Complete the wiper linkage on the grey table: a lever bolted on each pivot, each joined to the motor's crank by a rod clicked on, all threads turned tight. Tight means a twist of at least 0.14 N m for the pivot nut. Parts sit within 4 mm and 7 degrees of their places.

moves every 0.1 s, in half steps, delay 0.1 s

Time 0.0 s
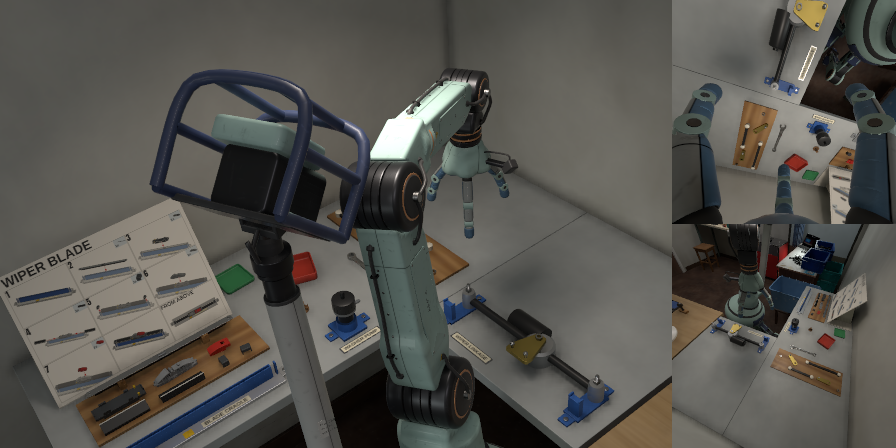C536 R535731563500600500408500460142t500418647i571541647m429541647e495666486

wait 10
B504502500
B514506499
B528512498
B540517498
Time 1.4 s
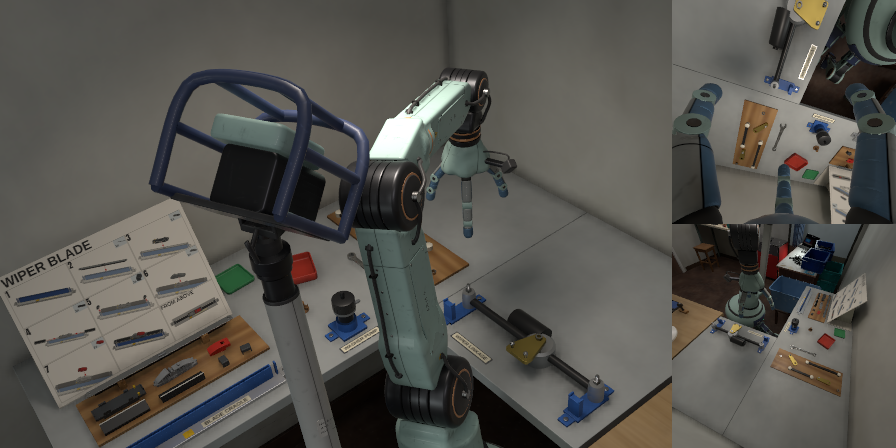C536 R534731564500600500408500460142t500418647i571541647m429541647e493666488

B548521497
B551523497
B552523497
B547521497
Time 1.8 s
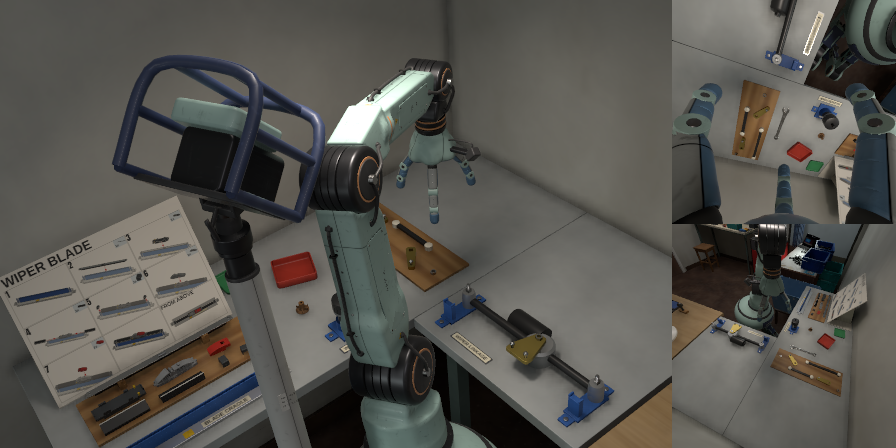C536 R518731579500600500408500461142t500418647i571541647m429541647e478666502

B538517497
B527512498
B514506500
hold
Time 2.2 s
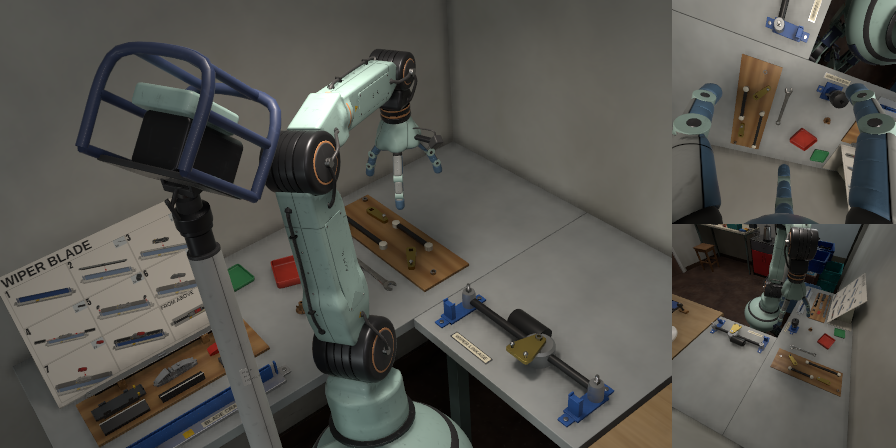C536 R504731592501600499408500462142t500418647i571541647m429541647e464666516

hold
hold
hold
hold
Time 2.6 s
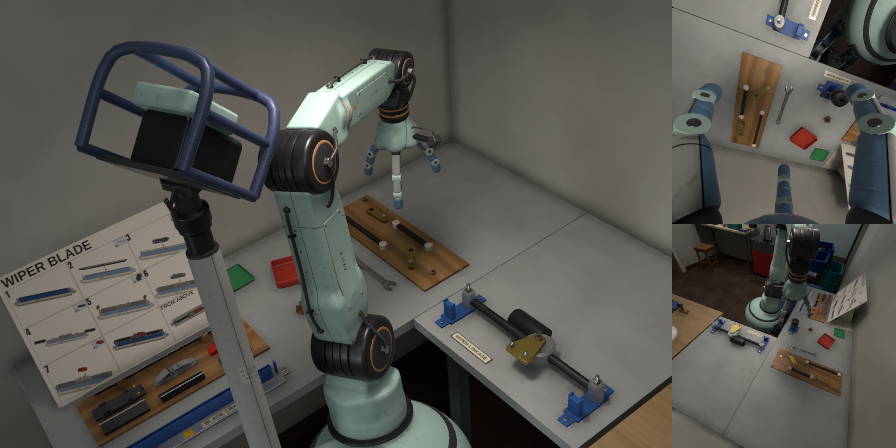C536 R504731592500600500408500462142t500418647i571541647m429541647e463666516

hold
R500502500500504500500t500501500i499500500m501500500
R501518504500522500500t500512500i490494500m510494500
R502536506500544500500
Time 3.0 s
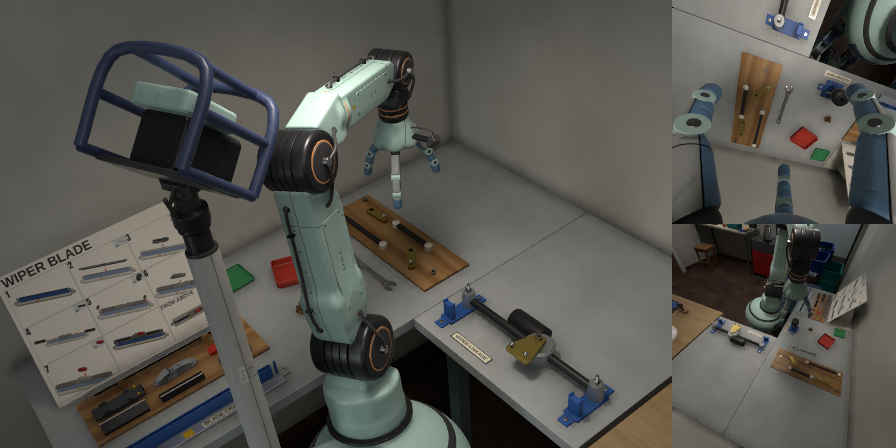C536 R504731592500600500407500463142t500418647i571541647m429541647e463666516

R502544508500562500500t500510499i491495499m509495499
R501546510500574500500t500507499i491495499m509495499
R501544510500576500500t500506500i490495500m510495500
R503544510500578500500t500505500i490494500m510494500
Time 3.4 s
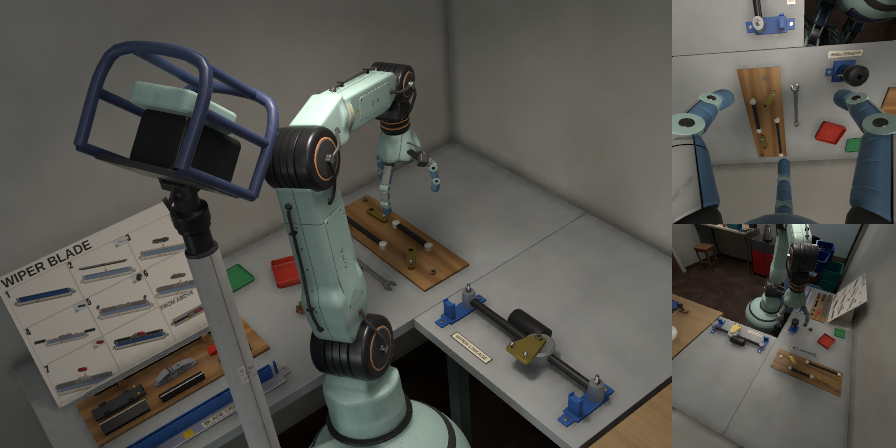C536 R504740594500600499400500506119t500432646i558534647m442534647e464666519

R503540510500578500500t500506500i489494500m511494500
R501536510502576501500t500507500i490494500m510494500
R501536512502576499500t500508500i490494500m510494500
R501536512500578500500t500508500i490494496m510494496
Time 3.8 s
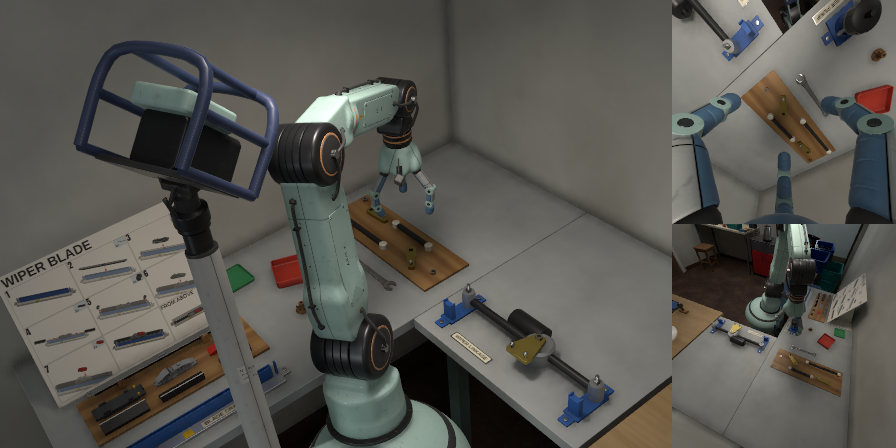C536 R504749597500600500421500561094t500440646i545526647m455526647e466667522

R501534512500578500500t500509500i490494492m510494492
R503534512500578500500t500509500i488493487m512493487
R504534514500578500500t500510498i489494490m511494490
R502532514501578502500t500512493i490494494m510494494
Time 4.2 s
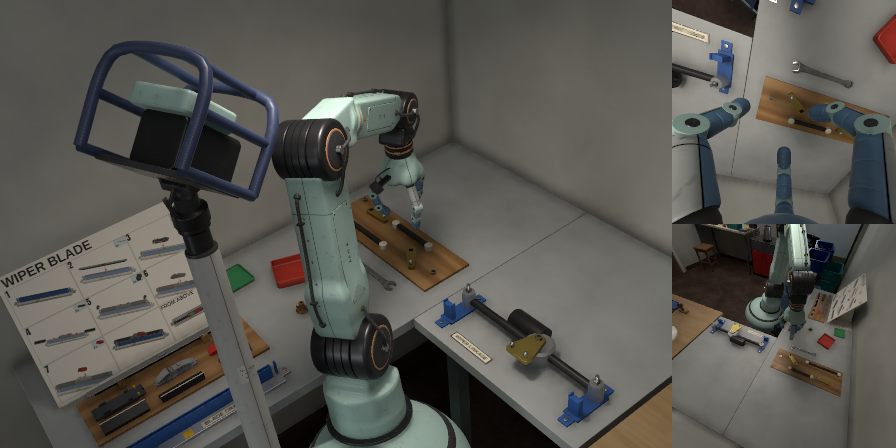C536 R505757599500600500469500595066t500451647i532518639m468518639e468667526

R501532512502578501500t500512490i491495498m509495498
R503532512502576499500t500512488i495497499m505497499
R503534512500578500500t500511492i495497499m505497499
R501534512500578500500t500508496i496498500m504498500
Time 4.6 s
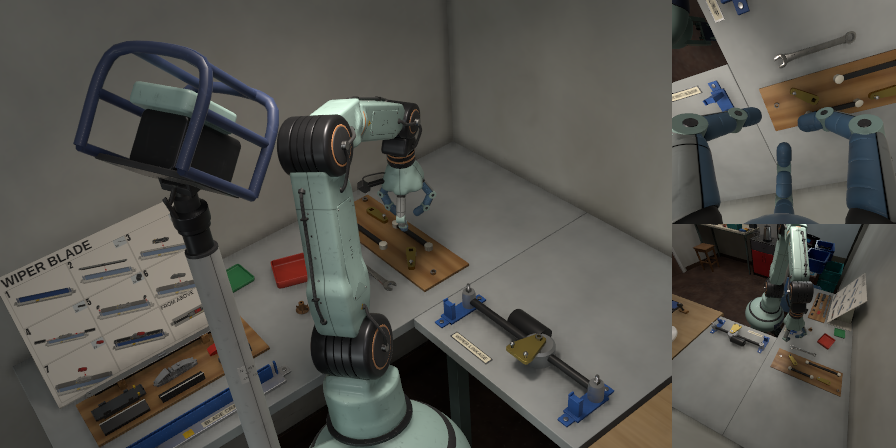C536 R505765602500600500527500596039t500466636i521512633m479512633e470668530

R501534510500578500500t500506499i497498500m503498500
R500536508500578500500t500505500
R503536510500578500500t500505500
R503538510500578500500t500503500i498499499m502499499
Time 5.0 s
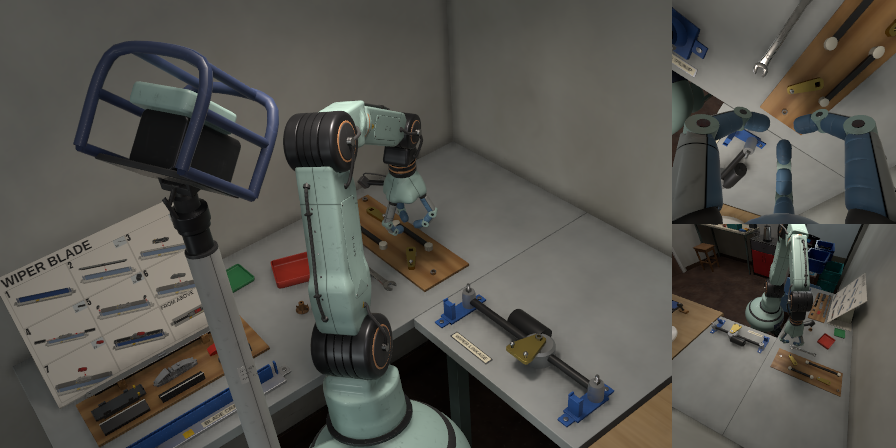C536 R506772605500600500577500564027t500475632i518510633m482510633e472670535

R500540508500578500500t500505498i493496496m507496496
R500542508502576499500t500501499i498499499m502499499
R502546508502578499500t500501500i502501501m498501501
R502548506500574500500t500500501
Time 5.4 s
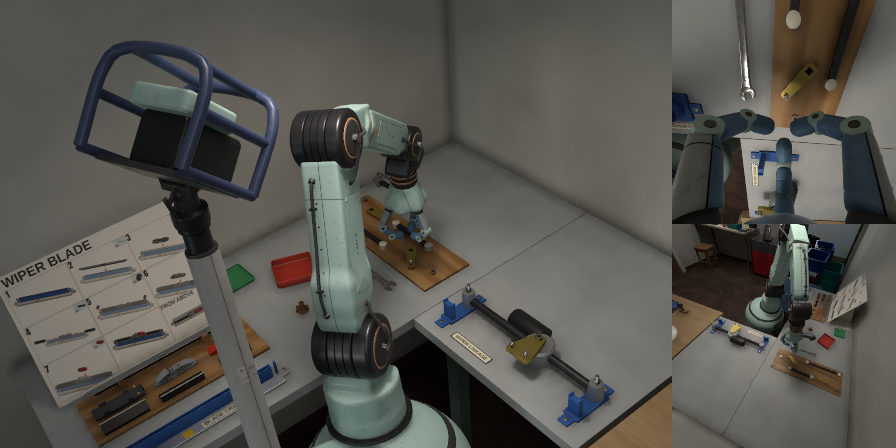C536 R506781607500600500599500510018t500480631i513508630m487508630e474672541

R501542504500562500500
R501534502500548500500
R501520502502526499500
hold
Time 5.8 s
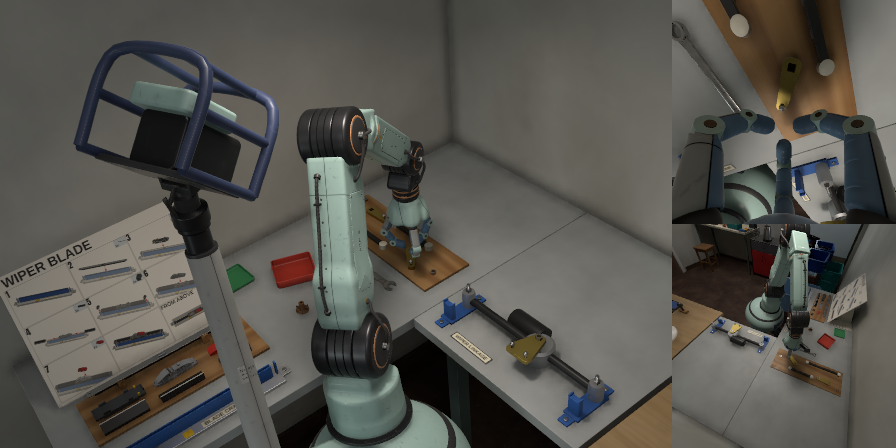C536 R506791608500600499593500463023t500480632i517510632m483510632e476675547

hold
hold
hold
R497516503499510502500
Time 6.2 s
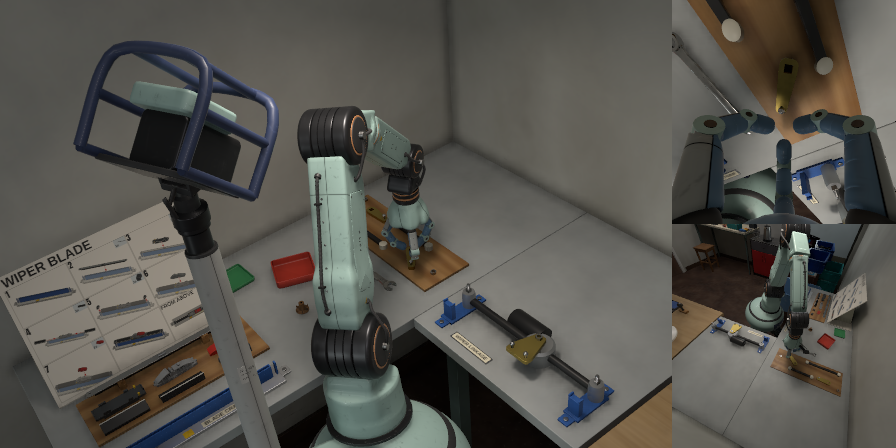C536 R506791608501600500592500460023t500480632i517510632m483510632e476675547

R493532504499522502500
R495540504500522500500
R499538502500516500500
R500530500500510500500
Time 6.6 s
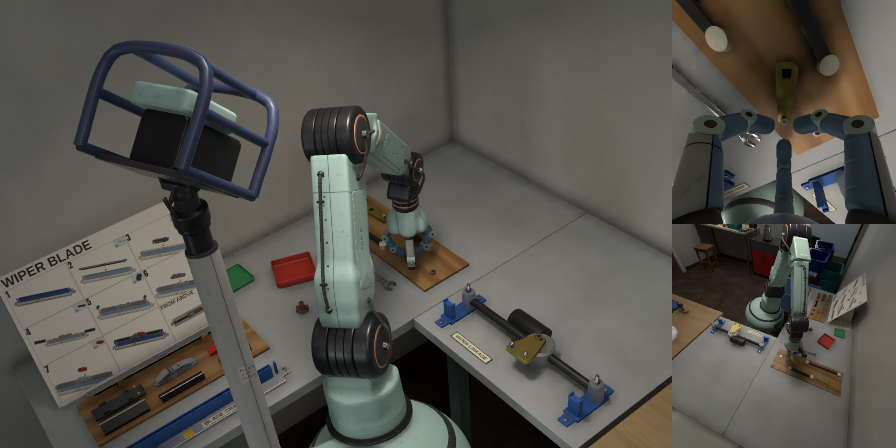C536 R505798608500600500585500448023t500480632i517510632m483510632e477677550

R500522500
hold
R500504500
R500500500
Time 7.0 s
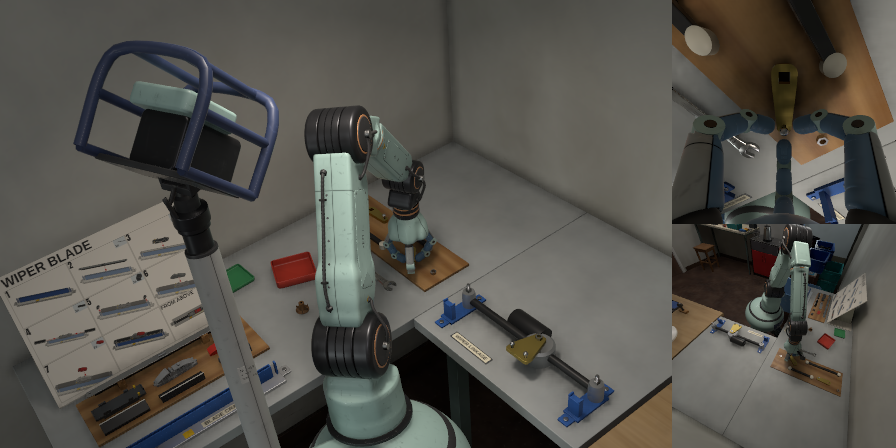C536 R505802608500600500584500445023t500480632i517510632m483510632e478679553

Rt500505500i496498500m504498500
hold
Rt500505500i496498500m504498500
Rt500504500i496497500m504497500
Rt500504500i496497500m504497500
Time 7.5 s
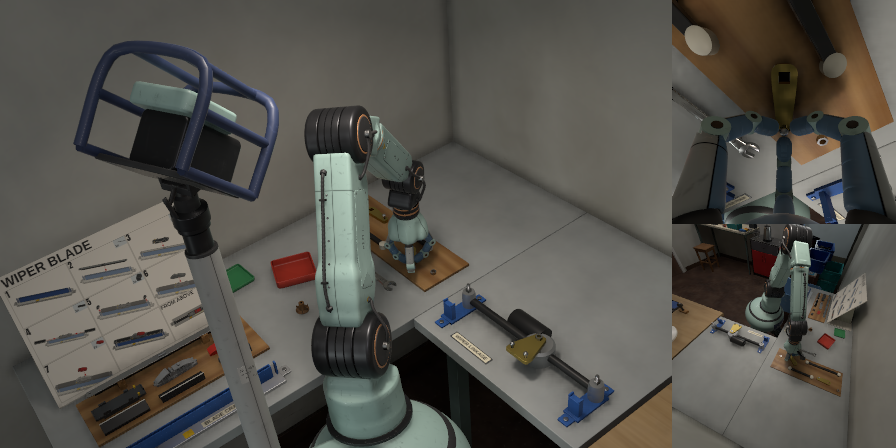C536 R505802608500600500584500446014t500485632i513508633m487508633e478678553

Rt500504500i496497500m504497500
Rt500504500i495498500m505498500
Rt500499500i500500499m505498500
Rt500503498i494497496m505497496
Rt500511491i485491486m514492486
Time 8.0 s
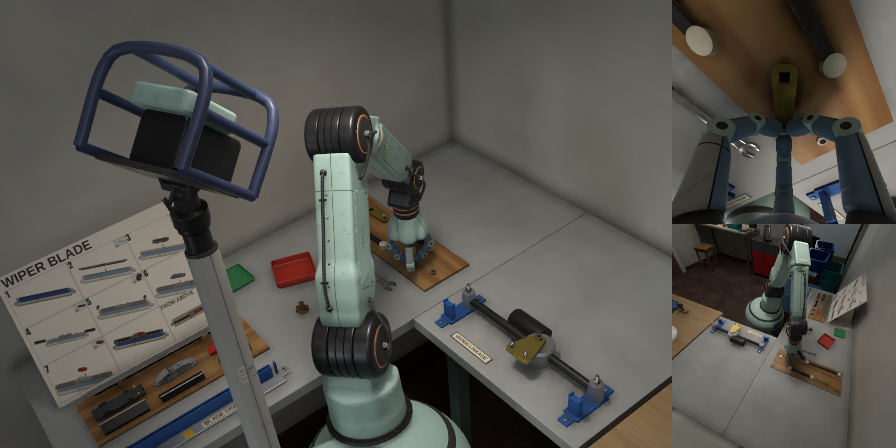C536 R505802608500600500584500446006t500488633i510506633m491505633e478678553

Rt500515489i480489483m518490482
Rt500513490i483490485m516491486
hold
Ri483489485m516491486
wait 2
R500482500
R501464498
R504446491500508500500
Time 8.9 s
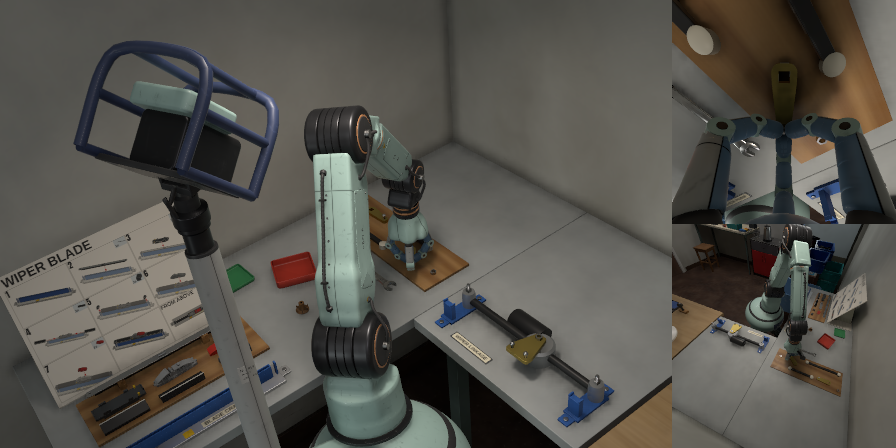C536 R505801608500600500584500446003t500490631i509505632m493504631e478678552

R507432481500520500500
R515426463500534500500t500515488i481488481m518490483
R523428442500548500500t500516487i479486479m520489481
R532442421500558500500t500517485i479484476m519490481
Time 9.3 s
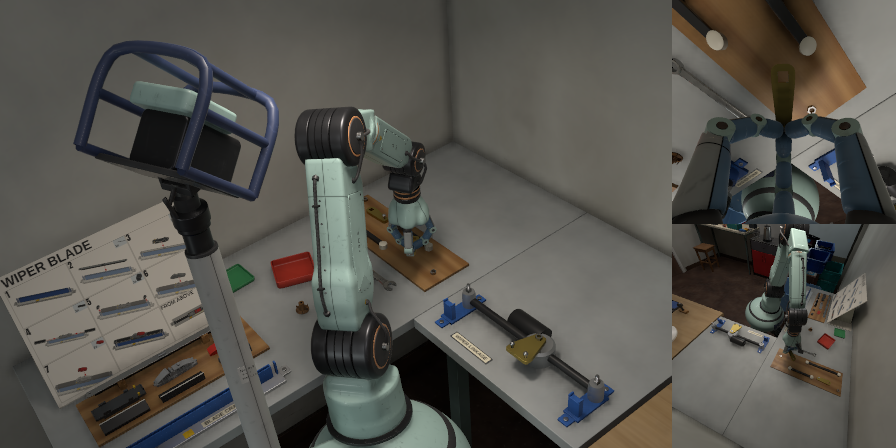C536 R507787604500600500575500434002t500490632i508507632m494503630e475672542

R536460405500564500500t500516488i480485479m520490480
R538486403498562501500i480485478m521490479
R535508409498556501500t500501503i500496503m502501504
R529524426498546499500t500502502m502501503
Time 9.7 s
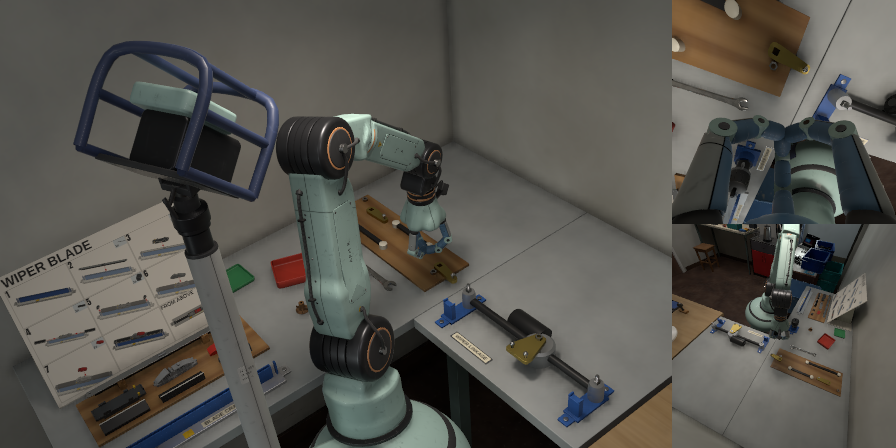C536 R514778584500600502538502407000t500493630i504505630m495501629e469668527

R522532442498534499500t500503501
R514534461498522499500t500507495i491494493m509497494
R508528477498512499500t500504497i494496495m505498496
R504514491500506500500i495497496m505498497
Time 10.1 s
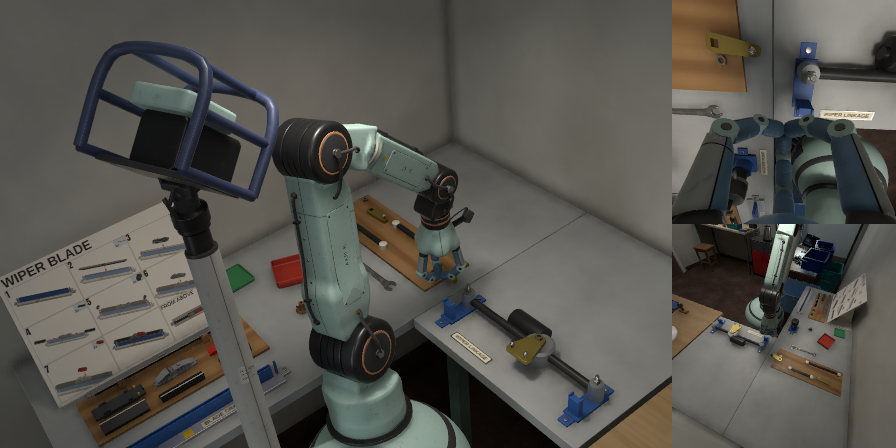C536 R519784571500600501511501401000t500492634i506504634m494503633e469667525

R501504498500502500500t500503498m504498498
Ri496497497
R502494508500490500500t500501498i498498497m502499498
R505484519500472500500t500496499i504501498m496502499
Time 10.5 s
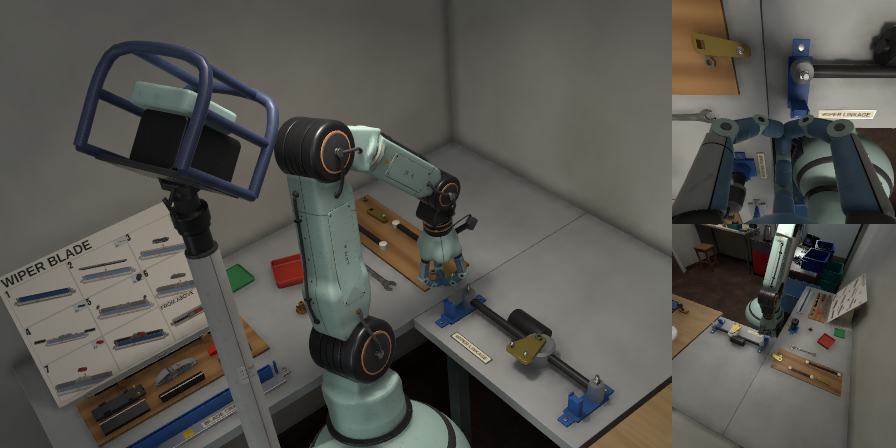C536 R520786570500600501508501400000t500492634i506504634m494503633e470667526

R511480532500454500500t500490499i510505499m490506499
R514480542500438500500t500489499i511506499m488507500
R515486546500428500500t500492500
R516494545500424500500m495503500
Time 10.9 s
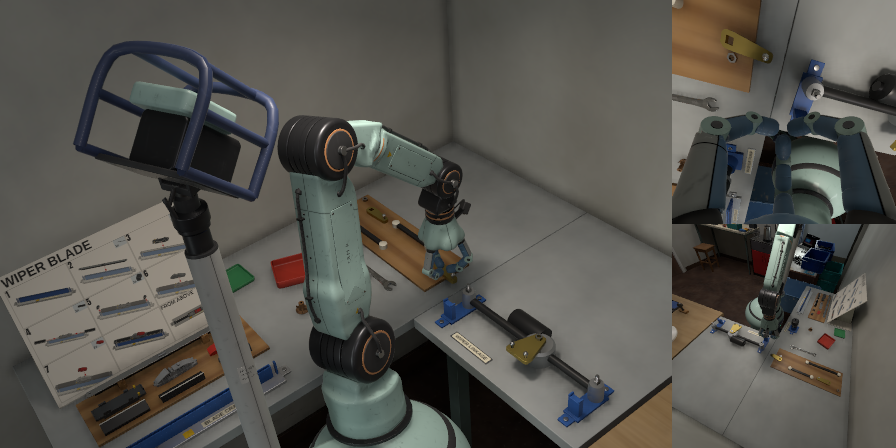C536 R522782576500600501540501408015t500483633i513507632m486507632e471668528

R516502543500424500500m499501500
R513512540499426498500i500501500
R512522538501426498500
R512532536502426499500
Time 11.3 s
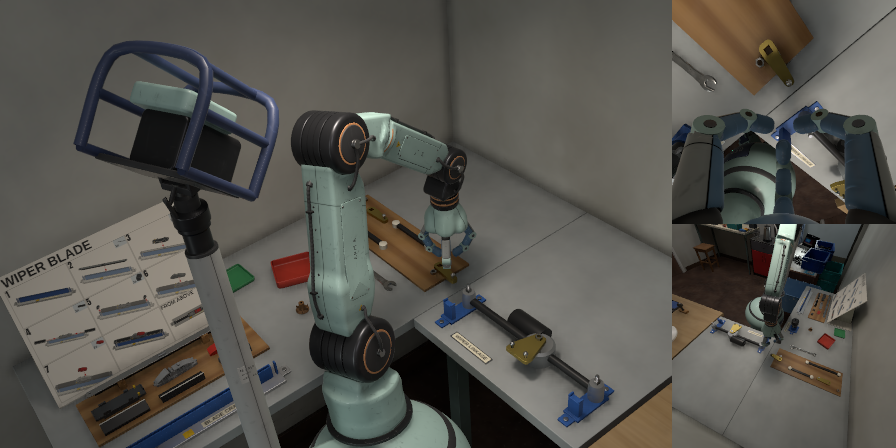C536 R525782586500600500584500445025t500480633i518510632m482510632e476670535

R510536528500436500500
R507534519500452500500
R503526510502468499500
R501510504
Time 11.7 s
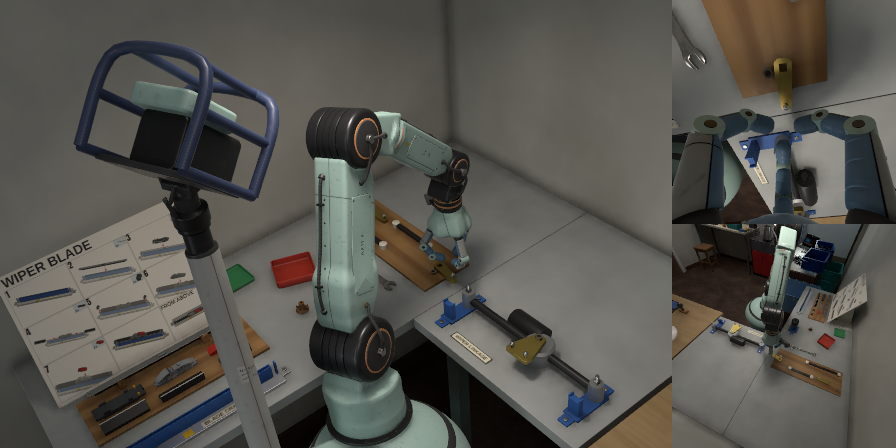C536 R528789592500600499600500490024t500480633i517510632m482510632e482673542

hold
hold
R500518500
R502534501
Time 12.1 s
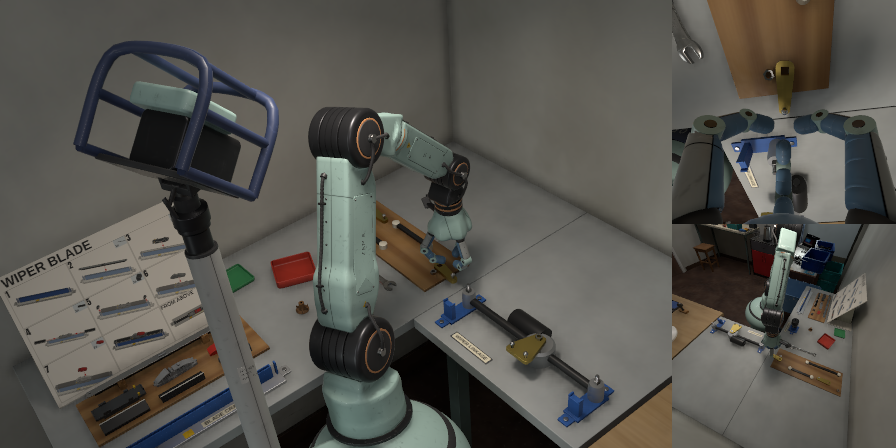C536 R528791593500600500600500496024t500480633i517510632m482510632e482673543

R502542501
R500540500
R500532500
R502522499499500498500
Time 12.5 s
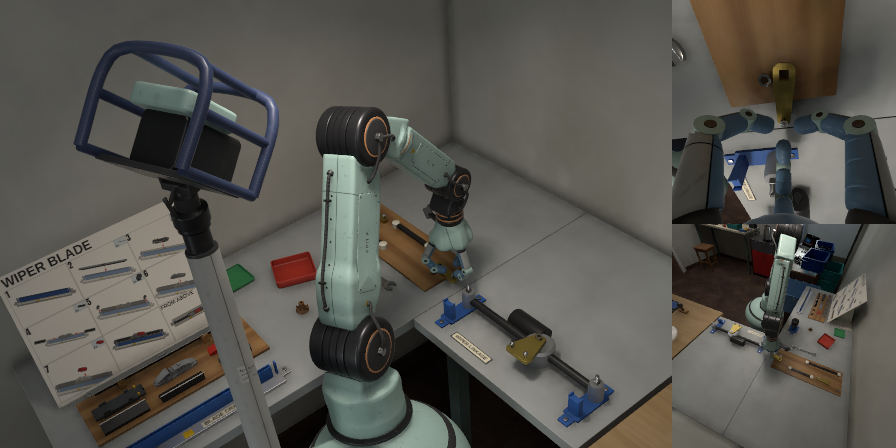C536 R528799593500600500600500496024t500480633i517510632m482510632e485676548

R500512500
hold
R499500498
Rt500505500i496497500m504498500
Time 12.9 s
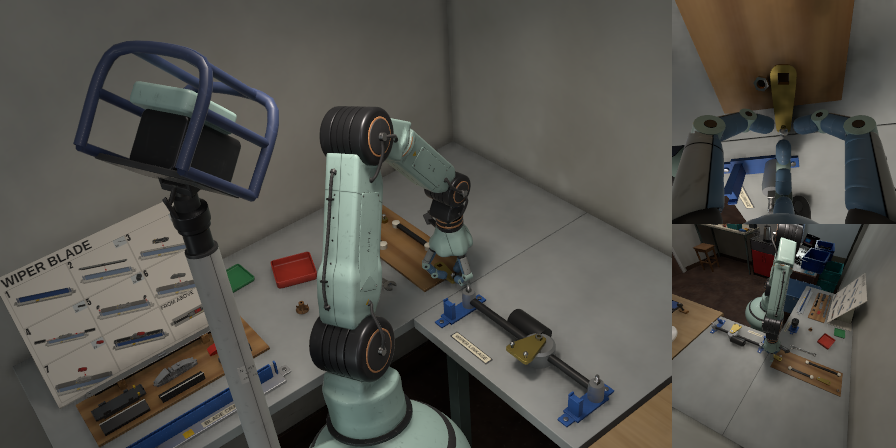C536 R528802593501600500600499496024t500480633i517510632m482510632e486677549

hold
Rt500505500m504498500
Rt500504500i496498500m504498500
Rt500504500i496498500m504498500
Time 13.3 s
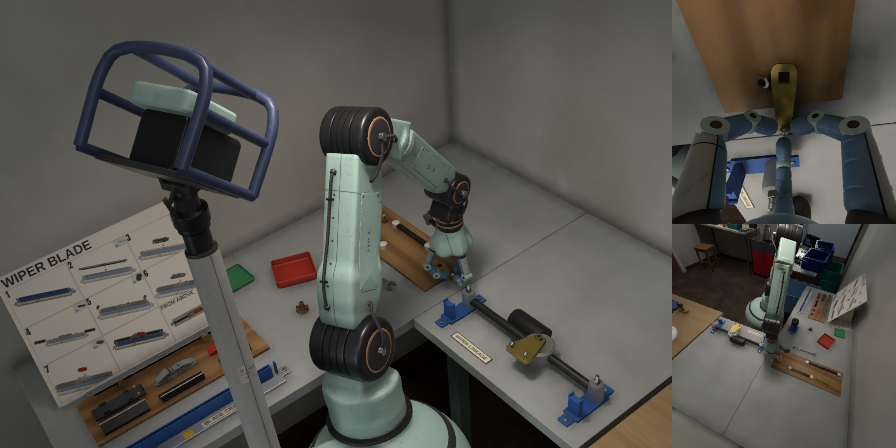C536 R528802593501600500600499496016t500484633i514508632m486508632e486677549

Rt500504500i496498500m504498500
Rt500505500i496498500m504498500
Rt500502500i496497500m504498500
Rt500499500i501500500m502499500
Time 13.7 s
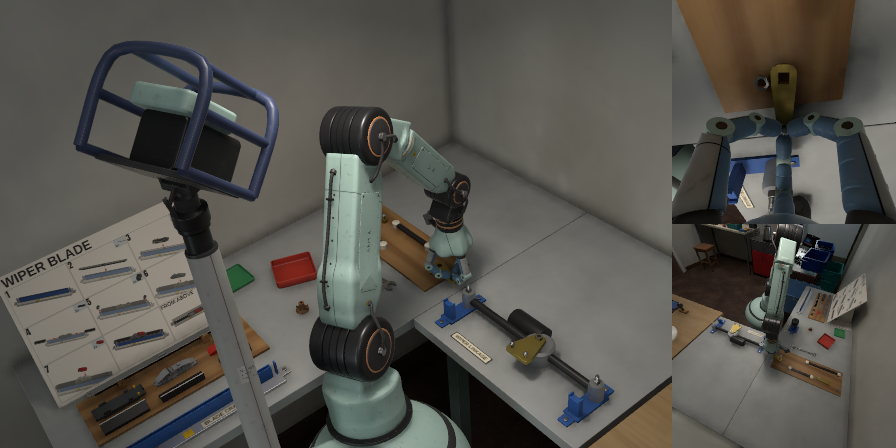C536 R528802593501600500600499496007t500489633i510506633m490506633e486677549

Rt500507494i490494492m510494492
Rt500515488i481489482m519490482
Rt500516488i480488481m519489481
Rt500513490i482490484m517491484
